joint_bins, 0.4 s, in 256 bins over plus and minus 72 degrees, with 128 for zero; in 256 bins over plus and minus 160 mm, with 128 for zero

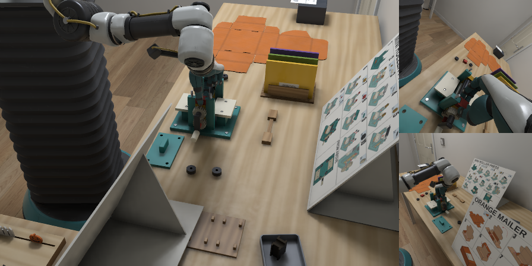R joints 41 32 59 63 -102 -87, 507 -397 110, 2 1 -100, 19 98 1, 14, tips 15 32 124, 24 62 125, 6 61 126, -10 43 56, -22 42 51. Torso joints 428. Base. Camera 522 -1340 720, -2 79 -61, 100 1 -1

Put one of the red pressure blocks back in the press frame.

128 128 128 128 128 128 38 127 115 132 129 133 129 128 135 130 128 128 128 128 128 128 128 128 128 128
